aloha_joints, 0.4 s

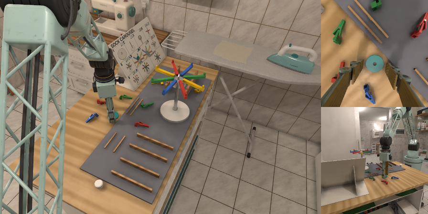R joints -13 40 104 0 36 74, 777 168 865, 0 0 -100, -88 -48 0, 74. Torso joints 60. Base. Camera 70 -247 1726, 68 15 -72, 24 -97 3
[-0.221, 0.700, 1.811, 0.001, 0.636, 1.294, 0.42, 0.060, 0.000, 0.000, 0.000]

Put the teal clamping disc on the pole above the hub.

[-0.221, 0.699, 1.813, 0.000, 0.632, 1.296, 0.20, 0.060, 0.000, 0.000, 0.000]
